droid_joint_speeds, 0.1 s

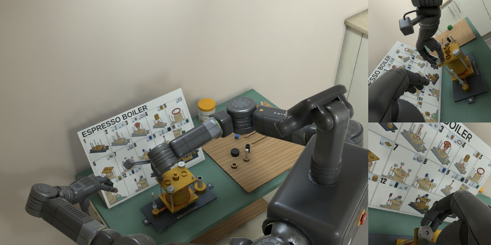R joints 81 7 -85 80 43 -109 114, 541 -27 156, 2 -2 -100, 68 -73 3, 16, tips 14 31 124, 24 61 125, 6 62 124, -10 42 56, -22 41 51. L joints 78 22 -45 31 103 -98 -88, 596 195 208, -4 -28 -96, 10 95 -28, 96, tips 15 12 123, 21 -106 124, 4 -106 125, -13 -107 122, -28 -104 102. Torso joints 290. Base. Camera -147 727 1281, 45 -60 -66, -83 -56 -6

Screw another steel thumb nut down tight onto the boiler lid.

[0.24, -0.65, -0.31, -1.43, 0.96, -0.31, 1.26, 0.99, 0.000, 0.000, 0.000, 0.000, 0.000, 0.000, 0.000, 0.000, 0.000, 0.004, 0.011, -0.011, 0.000, 0.000, 0.000, 0.00, 0.00, 0.00, -0.01, 0.00, 0.00, 0.00, 0.00, 0.000, 0.000, 0.000, 0.000, 0.000, 0.000, 0.000, 0.000, 0.000, 0.000, 0.000, 0.000, 0.000, 0.000, 0.000, 0.001, 0.000, 0.000, 0.00]
